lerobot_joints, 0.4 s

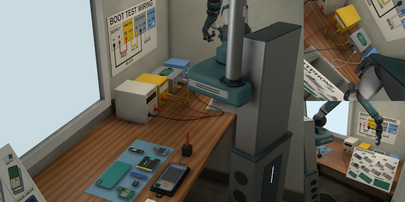R joints 43 33 101 34 -68, 428 -373 1130, -41 -38 -83, 81 26 -52, 18, tips 17 24 106, 17 70 108, 6 44 74. Torso joints 835. Base. Camera -764 1199 1755, 66 -61 -45, -69 -72 -4
{"j1.pos": 42.6, "j2.pos": 33.0, "j3.pos": 100.6, "j4.pos": 33.9, "j5.pos": -68.3, "grip.pos": 19, "thumb_x.pos": 17.1, "thumb_y.pos": 23.9, "thumb_z.pos": 106.2, "index_x.pos": 16.8, "index_y.pos": 69.9, "index_z.pos": 107.9, "middle_x.pos": 6.0, "middle_y.pos": 43.9, "middle_z.pos": 74.4, "t1.pos": 835.0, "forward.pos": 0.0, "left.pos": 0.0, "turn_left.pos": 0.0}

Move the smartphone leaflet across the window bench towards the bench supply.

{"j1.pos": 43.7, "j2.pos": 33.5, "j3.pos": 98.3, "j4.pos": 36.3, "j5.pos": -74.6, "grip.pos": 19, "thumb_x.pos": 16.3, "thumb_y.pos": 24.4, "thumb_z.pos": 106.3, "index_x.pos": 16.5, "index_y.pos": 69.9, "index_z.pos": 107.8, "middle_x.pos": 6.0, "middle_y.pos": 43.9, "middle_z.pos": 74.3, "t1.pos": 835.0, "forward.pos": -0.1, "left.pos": 0.0, "turn_left.pos": 0.0}
